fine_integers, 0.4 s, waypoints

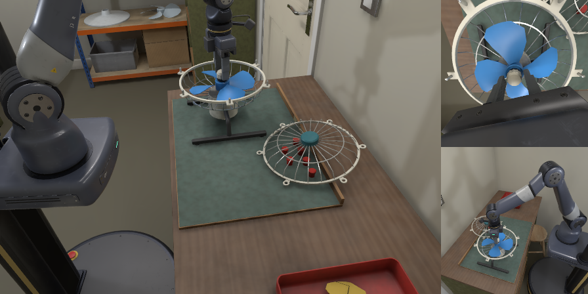R 477 279 1001, 0 0 -100, 38 -92 0, 41. Base. Camera 474 -633 1465, -1 77 -64, 100 -2 -4
47716,27950,100093,-30805,-6145,-28,4072,0,0,0

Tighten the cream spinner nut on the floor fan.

47705,27955,100109,-30814,-6100,-27,72,-8,29,0
